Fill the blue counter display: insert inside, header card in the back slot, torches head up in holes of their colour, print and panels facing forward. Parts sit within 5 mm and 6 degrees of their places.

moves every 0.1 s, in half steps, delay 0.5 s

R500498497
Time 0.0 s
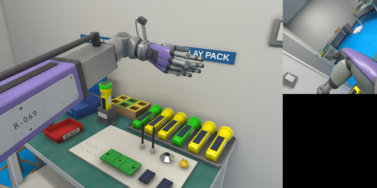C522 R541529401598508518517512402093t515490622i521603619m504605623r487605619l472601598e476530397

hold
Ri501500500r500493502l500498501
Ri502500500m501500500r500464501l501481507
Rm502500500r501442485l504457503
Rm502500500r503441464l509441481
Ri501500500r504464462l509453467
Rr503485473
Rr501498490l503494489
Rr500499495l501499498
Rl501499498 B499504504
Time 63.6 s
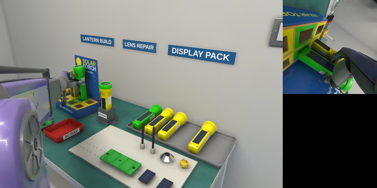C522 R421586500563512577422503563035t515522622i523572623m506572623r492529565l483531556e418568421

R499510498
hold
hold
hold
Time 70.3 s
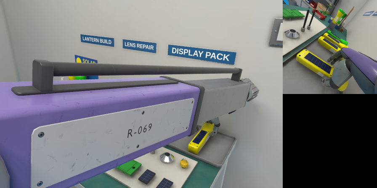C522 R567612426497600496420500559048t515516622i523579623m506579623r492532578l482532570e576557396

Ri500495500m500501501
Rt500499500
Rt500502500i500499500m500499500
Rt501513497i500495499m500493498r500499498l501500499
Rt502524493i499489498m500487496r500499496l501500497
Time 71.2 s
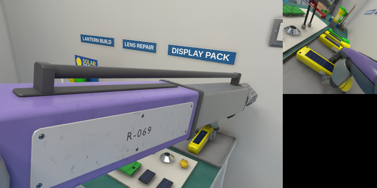C522 R567615426497600496420500559041t515518622i524573623m506576623r492531578l482532570e576560396

Rr500499496l501499496
R499494498m500486496r500499496l501499496
R501480497r500499496
R499464498t503530489i499484497r500499496l500500498
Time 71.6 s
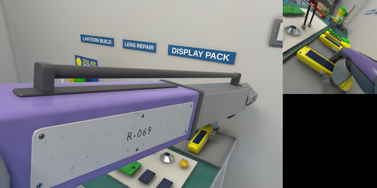C522 R567615426497600496420500559035t515522622i523572623m506572622r492530574l483531566e576560396

R496444501501502497500
R486430509502502495500r500500497l500501499
R463430528507506489500
R438440546510512481500
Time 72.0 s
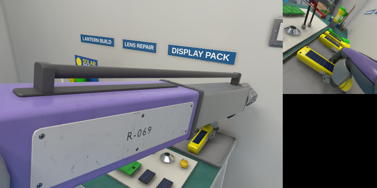C522 R567615426497600496420500559035t515522622i523571623m506572622r492529570l484530560e576560396

R419450559515514476500r500500497
R412460564516516473500
R409466567520516472500
R407470567521518471500
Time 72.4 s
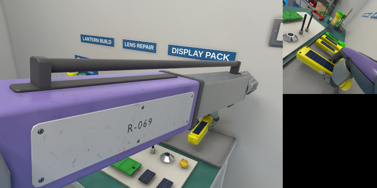C522 R566603427499600498420501560035t515522622i524572623m506572623r492528566l483530558e574551396

R407472566522518473500
R404472564522516473500
R404472563524514472500
R404472563526514472500
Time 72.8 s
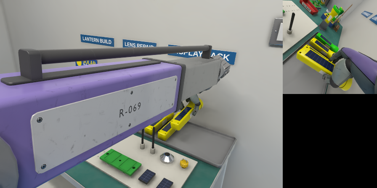C522 R550594440517598506428508569035t515522622i524572623m506572623r492528565l483531557e553540399

R403472561527514473500
R404472558527512473500
R401472555529510475500
R400470553529508475500
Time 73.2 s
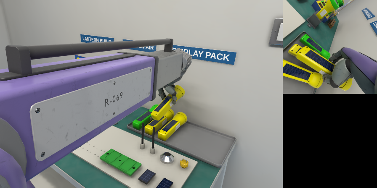C522 R534589453535592516438511577035t515522622i524572623m506572623r492528565l483531557e525537403

R403470548530504476500
R409472543529502479500
R416474537525498482500
R418474532524496483500
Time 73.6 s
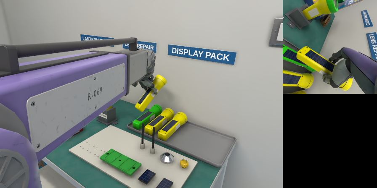C522 R512583468556578528448507585035t515522622i524572623m506572623r492528565l483531557e498537407

R420476525522496484500
R420476520522494484500
R422478513520494484500
R423480504520492484500
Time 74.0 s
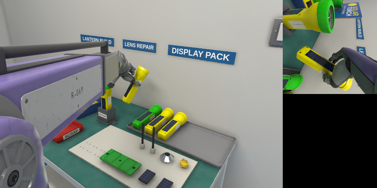C522 R493577478568562539452497588035t515522622i524572623m506572623r492528564l483531557e475540410

R416480492520490484500
R412484481517488483500
R408496469514484480500
R400510466513480476500
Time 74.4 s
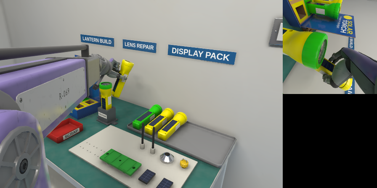C522 R477571484573546550448490585035t515522622i524572623m506572623r492528564l483531557e459544411

R405526485508478476500
R414542510504478475500
R436546534499480479500
R457540541499484485500
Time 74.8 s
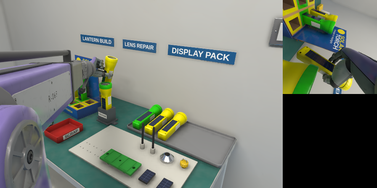C522 R459568483573531560441486579035t515522622i524572623m506572623r492528564l483531557e445548407

R474528535498488490500
R487518522498492494500
R495506508
hold
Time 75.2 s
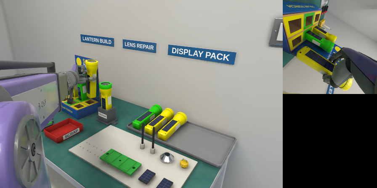C522 R440574482567516572428494569035t515522622i524572623m506572623r492528564l483531557e433557402

R501496497
hold
hold
hold
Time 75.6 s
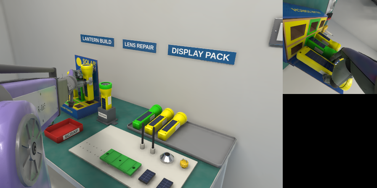C522 R434580489563512577423500564035t515522622i524572623m506572623r492528564l483531557e430563409

R501506502502498499500
R499516504
R499522504502500499500
R500522500
R501524497
R501528497
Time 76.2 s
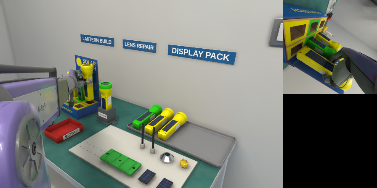C522 R434580489563513577423500563035t515522622i524572623m506572623r492528564l483531557e430563409

R502536499
R501542497
R501536497
R501526497
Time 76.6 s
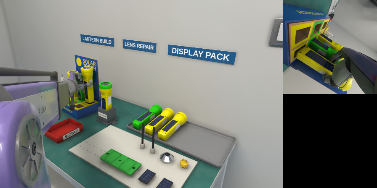C522 R434584490562511577422499563035t515522622i524572623m506572623r492528564l483531557e430567410

hold
R501504497t504529490i498483496r499501498
hold
hold
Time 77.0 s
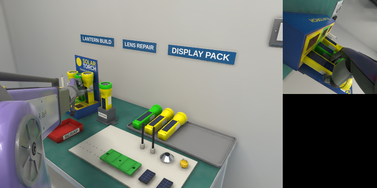C522 R434592490562511577422499563035t515522622i524572623m506572623r492528564l483531557e430574411

Rt503523493i498487497m500489496r500500499l501500500
R502498499t501508498i499496499m500496499l501500500
Rt500499500i500501500m500501500r500499500l500500501
Rr499500500l500500501
Ri500501500m500501500r500501500
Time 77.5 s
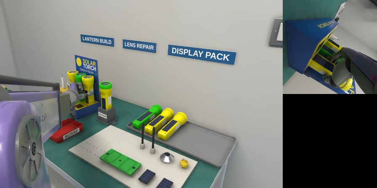C522 R434596490562511577422499563035t515522622i524572623m506572623r492529564l483531557e430577411

Rt501500500m500501500r500500499
Rt500498500i500503500m500503500r500500499
Rt500495500i500505500m500506500r500500503l500500504
R497496492t500496500i500504500m500505500r500501507
R487494481t500499500i500502500m500502500r500501505l500501509
R475492466r499502506l500500505
R465488449r499501503l500501504
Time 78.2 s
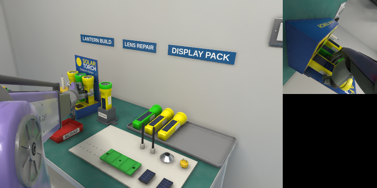C522 R434596490562511577422499563040t515520622i523574623m506574623r492529565l483531557e430577411

R467476438499502503500m500499500r499501503l500501502
R485456440493506505500r500501503l500501502
R511440447490508508500t500498500i500502500m500501500r500501503l500501502
R530432453487510511500r500501503l500501505
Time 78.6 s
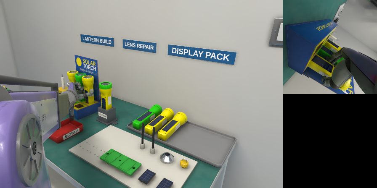C522 R432595488562511577422499563048t515516622i524578623m506579623r492529571l482531564e429577409

R543432461487510511500t500499500l500500504
R552434468487512511500r500500501l500500502
R560442476488512513500l500500501
R563450481488512513500
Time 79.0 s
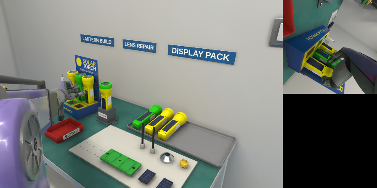C522 R428589476564515575424500565047t515517622i524578623m506578623r491531576l482532566e424571399

R567456484488510513500
R570462487486510514500
R575468490484510514500
R578474491484510514500
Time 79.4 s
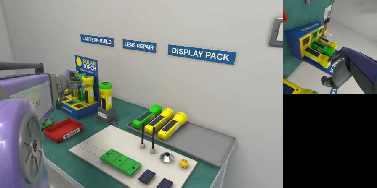C522 R437576468568527569429500570050t515515622i524580623m506580623r491532579l482532570e429555392

R584480491482508515500
R588488491479506518500
R593496492478504521500
R597504491475504524500
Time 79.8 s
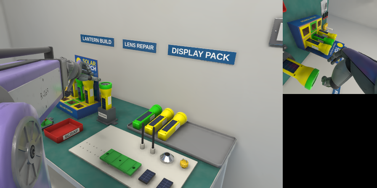C522 R451568465569540560434500575050t515515622i524580623m506580623r491532579l482532570e439542390

R600512487473502525500
R602520487471498525500
R601524485472496527500
R598526484472494527500
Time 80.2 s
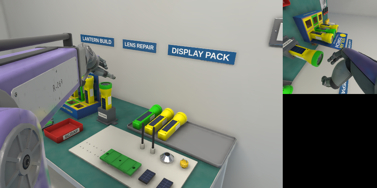C522 R468566463566556550438503578050t515515622i524580623m506580623r491532579l482532570e453533392

R595528481472494527500
R593530481472492529500
R592532479472492529500
R594534477474492528500
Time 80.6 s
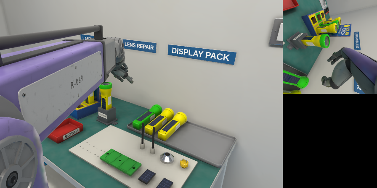C522 R488570461554575537437508577050t515515622i524580623m506580623r491532579l482532570e474528397

R592534473475490530500
R592536471475490530500
R592540471475490530500
R587548471477490530500
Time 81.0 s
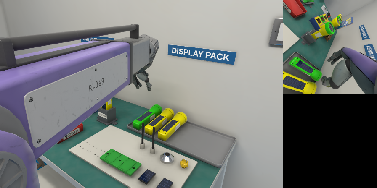C522 R507577457536590523431509572050t515515622i524580623m506580623r491532579l482532570e500527403

R580556473480490526500
R556560480485494518500
R532556488491496512500
R512542493
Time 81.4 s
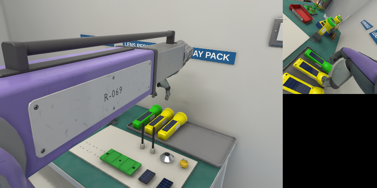C522 R525585451514599508424506565050t515515622i524580623m506580623r491532579l482532570e527531409

R503524497
R499510496
hold
hold
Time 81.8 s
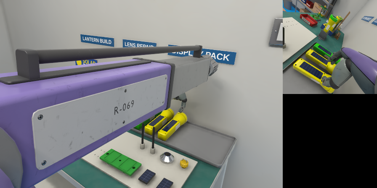C522 R539597446497600496420500560050t515515622i524580623m506580623r491532579l482532570e550542413

R499514498
R501532496
R501546496
R501550496t500501500i500498500m500498500
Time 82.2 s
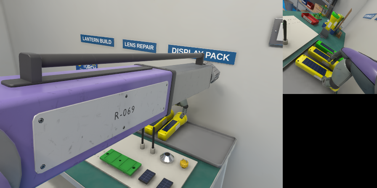C522 R540602446496600495420500559050t515515622i524580623m506580623r491532579l482532570e552549414

R499542498t500503500
R499528498t501512498i500493500m500494499r500499497l501500498
R499514496t500502500i500498500m500499500r500500499l500500501
Rt500505499i500497500m500496499r500500499l501500500
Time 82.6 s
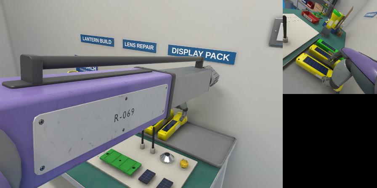C522 R540607446496600495420500560050t515515622i524580623m506580623r491532579l482532570e552552414

Rt500496500i500502500m500501500r500500501l500500502
Ri500497500m500497500
Rt500497501i500496500m500501501
Rr500500499
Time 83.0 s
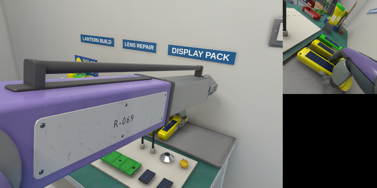C522 R540615446496600495420500560040t515521621i524576623m506576622r491531577l482532569e552559414

Ri500495500m500502500
Ri500495500
Rt500506499i500498500m500497499l500501500
Rt501518496i499494499m500491498r500499496l501500498
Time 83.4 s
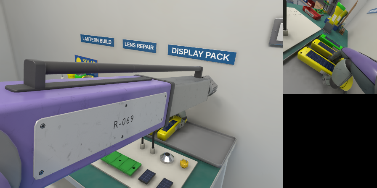C522 R540615446496600495420500560041t515518621i524575623m506575623r491531579l482532571e552560414

Rt502529491i498488497m500486496l502499496
Rt503529490i498483496m499486496r500499496
Rt503529490i498481496m499485496r500499496l502499496
Rr500499496l502499496
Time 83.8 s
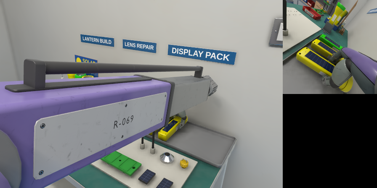C522 R540615446496600495420500560041t515517622i524571623m506576623r491531578l482532571e552560414

Rr500499496l501499496
Rr500499496l501499496
R499488498
R501472497i498483496r500499496l501500498
